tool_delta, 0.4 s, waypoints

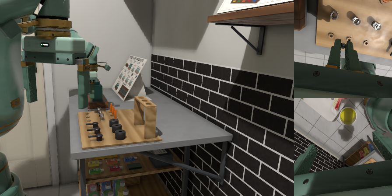R -178 118 460, -1 100 0, -96 0 29, 110. L -260 265 1116, 2 100 -1, 31 -1 -95, 10. Base. Camera 375, 1 23 97, 100 -3 0

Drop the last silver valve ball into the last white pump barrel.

R500500500500500500500 L529402434500500500490 B500500500
